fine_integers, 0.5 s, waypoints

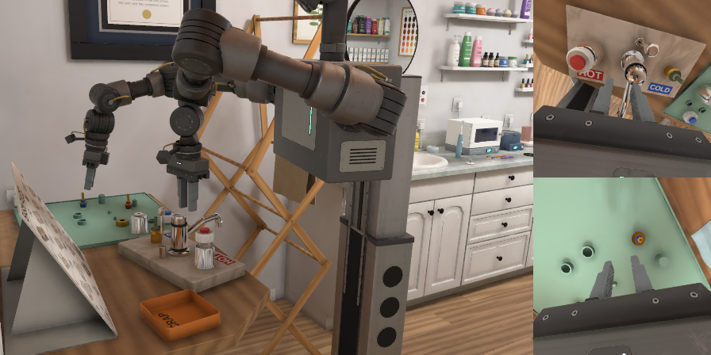R 630 -516 94, 20 -4 -98, -21 -98 0, 28. L 413 -9 164, 0 0 -100, 43 -90 0, 28. Base. Camera 663 1221 550, -34 -91 -24, -94 34 3
62957,-51644,9425,30912,-3232,3157,2824,41251,-890,16359,-30612,-6895,31,2802,0,0,0

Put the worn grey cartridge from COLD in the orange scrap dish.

65086,-56076,7646,29616,-7207,4130,2824,46331,-10423,15052,-30662,-6895,1,2802,-4,0,3
